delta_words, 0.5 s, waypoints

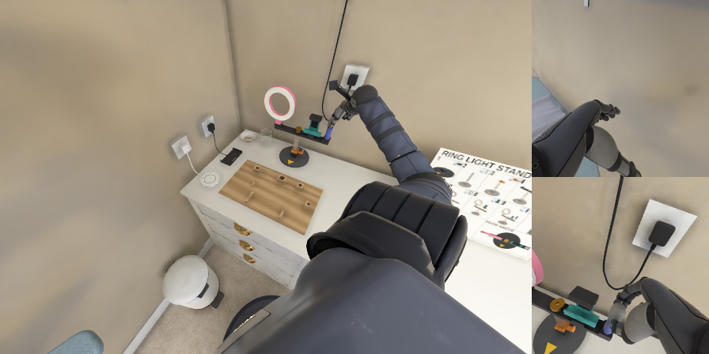R 289 424 679, -26 94 23, 49 -8 87, 21, tips 15 28 124, 24 65 125, 7 64 125, -10 43 56, -22 42 51. L -625 274 -131, -35 61 70, 89 0 45, 96, tips 15 12 123, 21 -106 124, 4 -106 125, -13 -107 122, -28 -104 102. Base. Head -42 49. Camera 703, 0 76 65, 100 0 0

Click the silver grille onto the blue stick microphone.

R down 12 tipleft 1 close 14t502521493i498487496m500491496r500500500l500500500 L left 1 tipaway 0t500500500 B500500500
